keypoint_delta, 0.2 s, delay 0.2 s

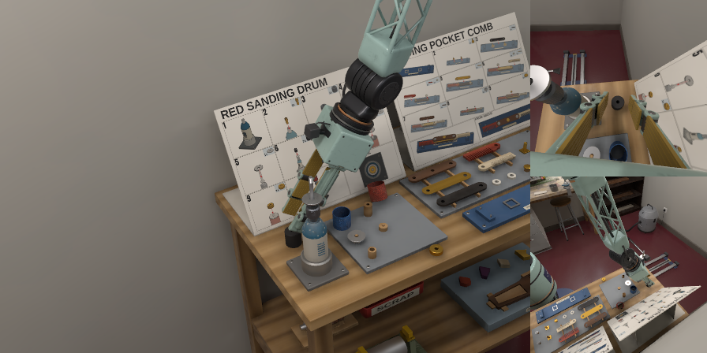R -22 920 1137, -51 85 -11, -21 0 98, 52. Camera 994, -6 58 81, 100 10 0

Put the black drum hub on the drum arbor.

R499524500
